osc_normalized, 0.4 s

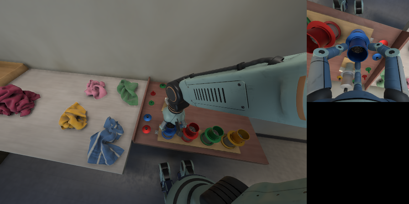R 261 96 943, 0 0 -100, 50 87 0, 58, tips 0 -37 146, 32 18 146, -32 18 146. Base. Camera 51 203 1426, 59 -6 -80, -10 -100 0

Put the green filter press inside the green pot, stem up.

[0.280, 0.084, 0.204, 0.001, -0.003, 0.055, 0.08, 0.000, 0.000, 0.000, 0.000, 0.000, 0.000, 0.000, 0.000, 0.000, 0.000, 0.000, 0.000]
